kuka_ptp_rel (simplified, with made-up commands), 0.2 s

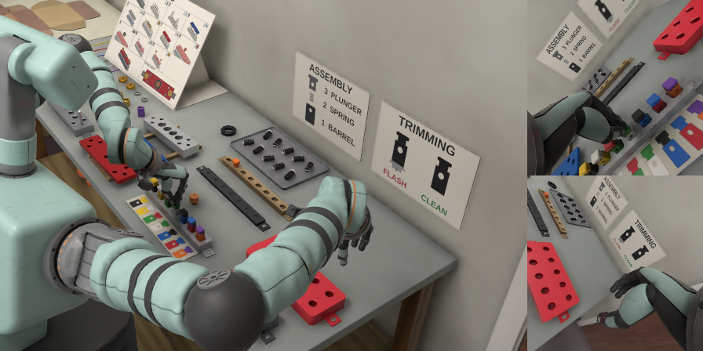R joints 68 125 -56 119 122 -51 22, 451 -426 194, 0 0 -100, 99 17 0, 37, tips 13 14 105, 18 65 105, 3 64 106. L joints 106 47 -92 134 79 -97 137, 424 30 62, 1 0 -100, -98 18 -1, 0, tips 11 -34 104, 18 -40 105, 3 -40 104. Torso joints 160. Base. Camera -229 -843 934, 59 55 -60, 69 -72 3

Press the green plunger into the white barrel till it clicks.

R: PTP_REL {A1 -0.06, A2 -0.28, A3 0.18, A4 -0.19, A5 -0.10, A6 -0.24, A7 0.22}
L: PTP_REL {A1 -0.66, A2 -0.19, A3 -0.30, A4 -0.27, A5 -0.86, A6 0.15, A7 -0.05}
L: SET_thumb({thumb_x 1.0, thumb_y -2.6, thumb_z -1.0})
L: SET_index({index_x 0.1, index_y 4.7, index_z -2.5})
L: SET_middle({middle_x 0.2, middle_y 2.8, middle_z -0.5})
